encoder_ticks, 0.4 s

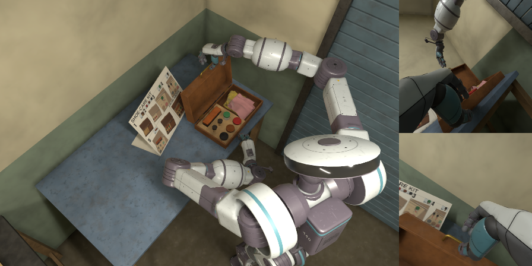R joints 95 36 -84 80 65 -48 29, 897 -99 345, 16 8 -98, 91 39 18, 30, tips 21 33 153, 30 83 155, 6 84 155. L joints 71 18 -124 111 -36 -94 115, 517 -127 50, 70 -18 -69, -67 18 -72, 30, tips 21 -33 153, 30 -83 155, 6 -83 155. Torso joints 553. Base. Camera -144 510 1608, 46 -25 -85, -48 -88 0
3132,2456,1088,2964,2790,1497,2376,30,21,33,153,30,83,155,6,84,155,2860,2250,638,3308,1634,981,3353,30,21,-33,153,30,-83,155,6,-83,155,553,0,0,2048

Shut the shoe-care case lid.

3117,2449,1088,2950,2780,1510,2374,30,21,33,153,30,83,155,6,83,155,2860,2257,641,3288,1631,1003,3365,17,21,-40,153,30,-75,155,6,-75,155,553,0,0,2048
